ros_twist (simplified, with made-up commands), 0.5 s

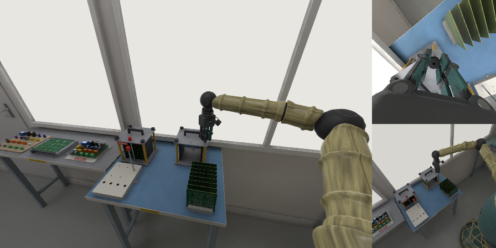R 765 -316 1092, -1 0 -100, -25 97 0, 22. Base. Camera 138 -25 1555, 85 -23 -48, -26 -97 0

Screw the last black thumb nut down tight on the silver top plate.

twist: {linear: {x: -0.002, y: 0.000, z: -0.037}, angular: {x: 0.00, y: 0.00, z: 0.00}}
gripper: {position: 0.000}
cmd_vel: {linear: {x: 0.000, y: 0.000}, angular: {z: 0.000}}
